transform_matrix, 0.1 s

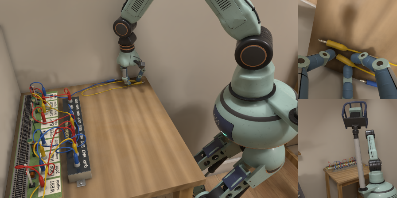R 332 -285 16, -6 -8 -99, 99 -10 -5, 26, tips 0 -34 146, 14 8 147, -11 8 145. Base. Camera 557 744 612, -24 -80 -55, -96 29 0
matrix: 0.097 0.993 -0.060 0.332 0.991 -0.102 -0.084 -0.285 -0.090 -0.052 -0.995 0.016; gripper: 0.026; thumb: 0.000 -0.034 0.146; index: 0.014 0.008 0.147; middle: -0.011 0.008 0.145
base: 0.000 0.000 0.000

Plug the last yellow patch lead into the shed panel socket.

matrix: 0.050 0.979 -0.197 0.332 0.995 -0.066 -0.074 -0.283 -0.085 -0.193 -0.978 0.016; gripper: 0.027; thumb: 0.000 -0.034 0.147; index: 0.015 0.008 0.147; middle: -0.012 0.008 0.146
